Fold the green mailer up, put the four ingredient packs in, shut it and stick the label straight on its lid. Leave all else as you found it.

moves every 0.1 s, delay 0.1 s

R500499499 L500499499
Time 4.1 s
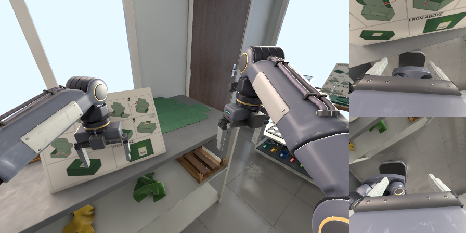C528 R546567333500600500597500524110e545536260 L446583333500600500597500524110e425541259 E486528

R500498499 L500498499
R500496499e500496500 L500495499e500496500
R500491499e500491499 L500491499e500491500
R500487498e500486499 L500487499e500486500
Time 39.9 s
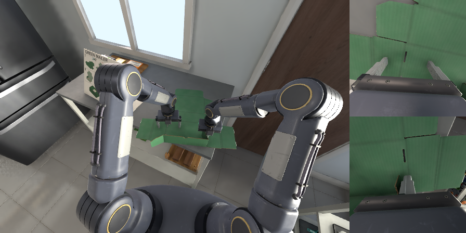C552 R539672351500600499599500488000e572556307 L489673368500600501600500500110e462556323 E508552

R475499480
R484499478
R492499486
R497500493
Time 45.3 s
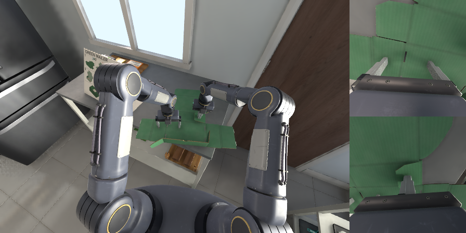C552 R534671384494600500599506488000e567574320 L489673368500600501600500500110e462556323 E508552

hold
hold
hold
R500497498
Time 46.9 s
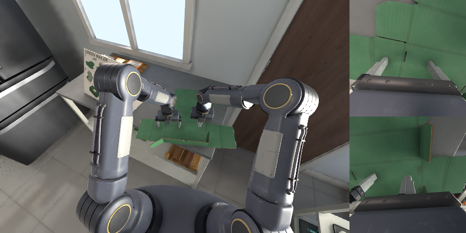C552 R532664365500600500599500488000e566559311 L489673368500600501600500500110e462556323 E508552

R500500499
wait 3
R498501495500500500540 L500494496
R495502491501500500540 L496482495499502500500
R490503489501499500540 L479480494500506500500
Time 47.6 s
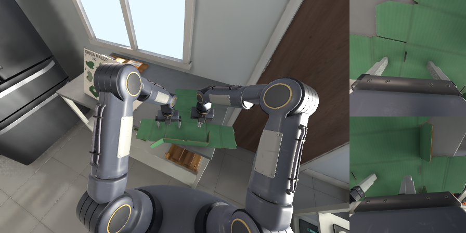C552 R531665363500600499599500488000e565558310 L489671367500600500600500500110e461554321 E508552

R487504491501499500540 L458489491500509500500
R483507494500500500540 L448498488500507500500
R482509497500500500540 L447501485500504500500
R487512499500500500540 L449501482500502500500
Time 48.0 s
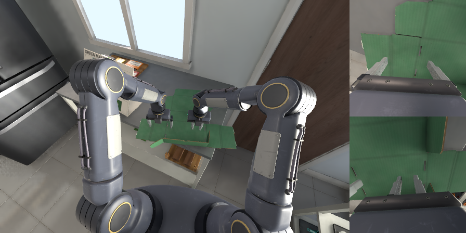C552 R527666361500600500599500489039e563558311 L475667364500600500600500491110e451550318 E508552

R495516499500500500537 L450501481
R499518499e499512510 L452501478
R500516499e500511508 L458501474
R501510499e500508505 L469501465
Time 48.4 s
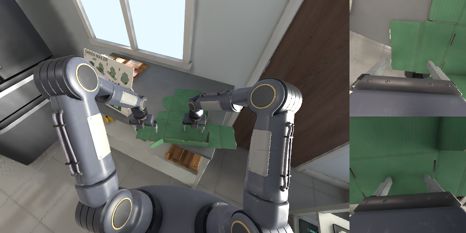C552 R523673360500600500599500489090e560562314 L454668357500600500599500489110e439546313 E508552

Re499506504 L483501457
L497500454
R501509498 L507499455
L515501462
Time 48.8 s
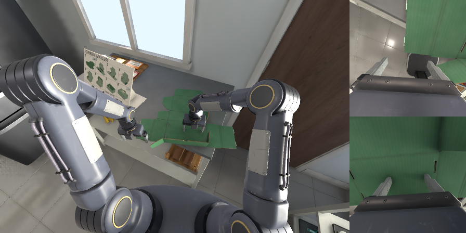C552 R523673361500600500599500489090e560563316 L446669341500600500599500489110e434542305 E508552

L520502476
L520505500
L515507523
L506505538
